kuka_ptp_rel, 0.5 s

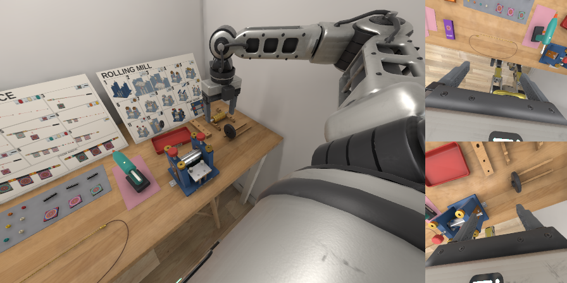R joints 119 70 -116 111 -81 87 49, 397 -334 176, 1 0 -100, -18 -98 0, 85. L joints 136 51 -102 111 -54 102 -119, 342 207 352, 0 0 -100, 0 -100 0, 110. Torso joints 391. Base. Head -40 46. Camera 102 -52 465, 53 -45 -72, -64 -77 0

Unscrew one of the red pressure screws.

R: PTP_REL {A1 3.59, A2 -7.51, A3 0.21, A4 5.68, A5 4.94, A6 -0.95, A7 66.01}
L: PTP_REL {A1 0.06, A2 -0.02, A3 0.03, A4 -0.04, A5 0.06, A6 0.06, A7 0.01}
